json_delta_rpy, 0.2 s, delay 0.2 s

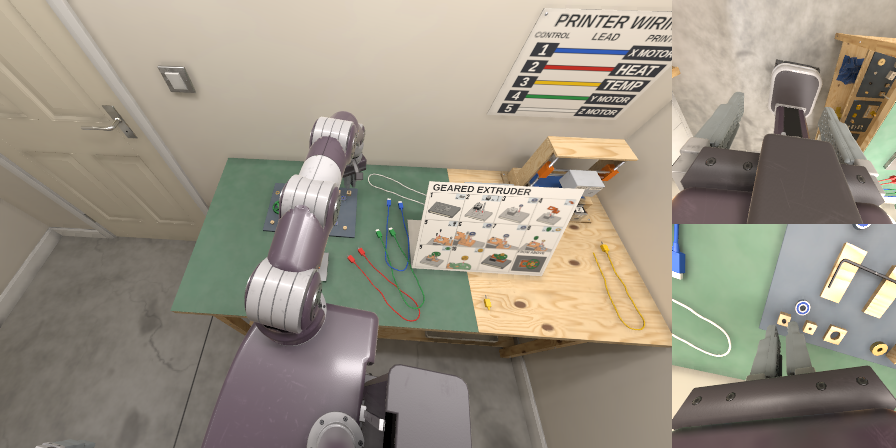R 23 -725 924, -1 1 -100, 82 58 0, 12. L 387 144 1073, 0 0 -100, 0 -100 0, 94. Base. Head -79 58. Camera -47 -72 1702, 10 -52 -85, -98 -18 0

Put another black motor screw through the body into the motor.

{"right": {"rotation": {"roll": 0.0, "pitch": -0.2, "yaw": 0.2}}}
